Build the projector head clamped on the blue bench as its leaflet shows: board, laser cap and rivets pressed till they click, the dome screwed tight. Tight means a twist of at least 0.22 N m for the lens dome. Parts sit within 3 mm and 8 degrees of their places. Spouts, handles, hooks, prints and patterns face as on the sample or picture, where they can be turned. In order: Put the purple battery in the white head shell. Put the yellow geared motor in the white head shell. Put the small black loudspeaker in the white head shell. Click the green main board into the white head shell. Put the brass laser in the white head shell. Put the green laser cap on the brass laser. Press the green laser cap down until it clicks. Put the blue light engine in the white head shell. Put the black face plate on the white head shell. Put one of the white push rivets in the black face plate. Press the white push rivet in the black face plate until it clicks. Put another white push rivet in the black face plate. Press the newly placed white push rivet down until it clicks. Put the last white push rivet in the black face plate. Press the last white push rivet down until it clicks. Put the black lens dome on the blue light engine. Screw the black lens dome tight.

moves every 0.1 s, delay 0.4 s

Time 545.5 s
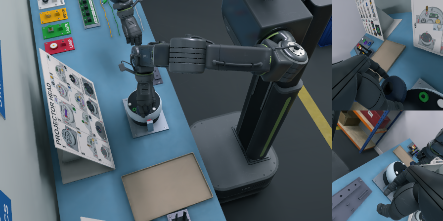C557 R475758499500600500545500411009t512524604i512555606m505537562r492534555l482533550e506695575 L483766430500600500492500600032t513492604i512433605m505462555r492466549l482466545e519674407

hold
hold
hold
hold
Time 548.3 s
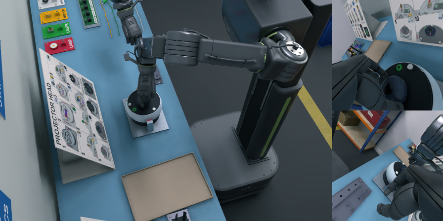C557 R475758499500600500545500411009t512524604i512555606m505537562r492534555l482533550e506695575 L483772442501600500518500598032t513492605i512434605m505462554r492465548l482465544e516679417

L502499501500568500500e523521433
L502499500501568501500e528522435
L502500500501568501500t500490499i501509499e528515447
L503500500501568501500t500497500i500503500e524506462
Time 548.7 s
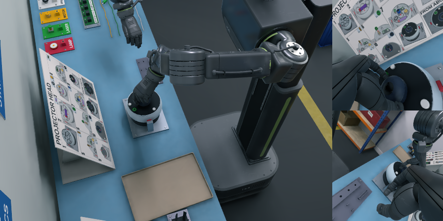C557 R475758499500600500545500411009t512524604i512555606m505537562r492534555l482533550e506695575 L482772442501600500585499553032t513492605i512434605m505462553r491464547l481465543e518679402

L503500500501564501500t500501500i500499500e514493482
L502498499502544501500t500502500e507492493
L501497499502518501500t500503500i501500500
L502499499501484500500t500503500i501499500
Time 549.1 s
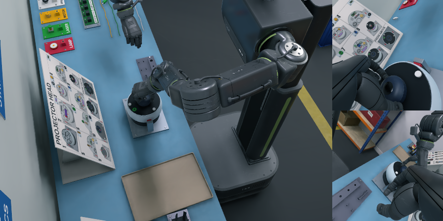C557 R475758499500600500545500411009t512524604i512555606m505537562r492534555l482533550e506695575 L483772442501600499596498474031t512492604i512433605m505462553r491464547l481465543e527685380

L502499499500457500500t500506500i501494500m500500501r500501501l500500501e504541489
L501499498500440501500t500503500i500493500m500501505r500500503
L500498498500433502500i500494500m500500505r500500504l501502504e484530520
L500498500500432501500i500499500m500500505r501503504l500501503e472507538
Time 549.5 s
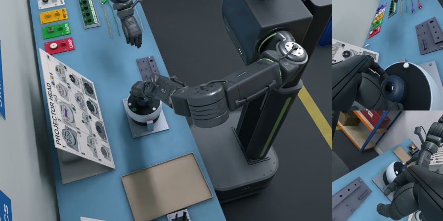C557 R475758499500600500545500411009t512524604i512555606m505537562r492534555l482533550e507695575 L483772442500600500575500434035t512494604i512430605m505462553r491464547l481465543e531684374

L500499501500432501500t501500500m500500505r501502504l501501505e466484555
L500499501499432501500r500501503e465465569
L501498500498432501500r500500503l501501503e470458580
L501497499498432501500m500500501l500500501e479459580
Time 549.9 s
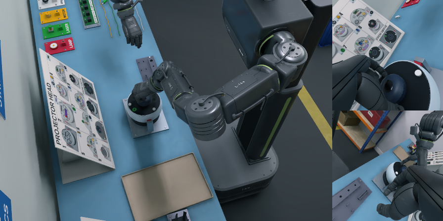C557 R475757499500600500545500411009t512524604i512555606m505537562r492534555l482533550e507695575 L483772442501600500600499497041t512497605i512423605m505463557r491464550l482466545e530697374

L501497498498432500500m500500501l500500501e488469572
L501497499498432500500e494481563
L500498499499436500500t500498500i501504500e497491554
L500498501499455501500t500492500i501506500
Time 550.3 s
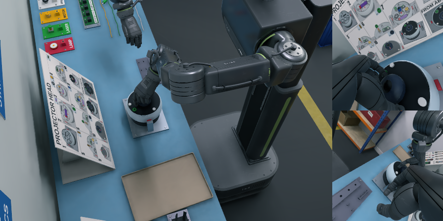C557 R475758499500600500545500411009t512524604i512555606m505537562r492534555l482533550e506695575 L483772442501600501570498572041t513497604i512424605m505463562r492466554l482467549e519688395

L500498501500481501500t500490500i500506500
L501499499500516500500t500496500i500506500e500500493
L502499498500543500500t500502500i500501500e501500474
L502499499500560500500t499498500i500506500m500500499e502507457
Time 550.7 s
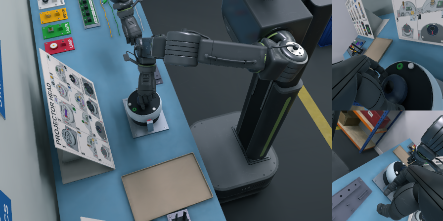C557 R475758499500600500545500411009t512524604i512555606m505537562r492534555l482533550e506695575 L483772442500600500497500600039t513496604i513426605m505463562r492467555l482467550e516680418

L501499500500566501500t499491500i501509500m500500497r500500498l500500498e505503455
L500499500500567501500t500487499i501513499
L501499501501567500500m500500497r500500497l501500498e512497455
L502499501501567500500t500487498i501513498m500500497l501500498e518511438
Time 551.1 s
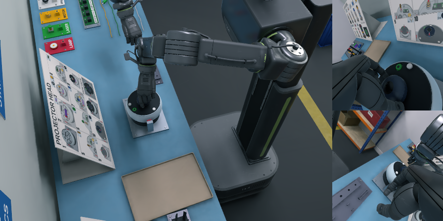C557 R475758499500600500545500411009t512524604i512555606m505537562r492534555l482533550e506695575 L483772442501600500519500598033t514493605i513431605m505463562r492467555l482467550e516679418

L502500501501567500500r500500498e523521432
L502499500501567501500t501489499m500500497r500500498l500500498e528522435
L502499499501567501500t501492499i501510499e529517446
L502499499501567501500t501497500i501503500m500500501r500500501l500500501e524507462
